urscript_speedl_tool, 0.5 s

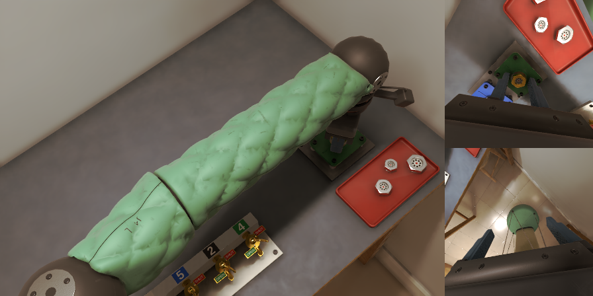R 356 474 13, 0 100 0, 100 0 5, 110. L 146 759 416, 0 100 0, -33 0 -94, 40. Camera 810, -9 88 47, 100 10 0

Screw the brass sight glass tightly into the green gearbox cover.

speedl(in_tool([0.000, 0.000, 0.000, 0.00, 0.00, 0.00]), a=5) # right
rq_move(0) # right
speedl(in_tool([0.000, 0.000, 0.000, 0.01, -0.02, 0.20]), a=5) # left
rq_move(255) # left
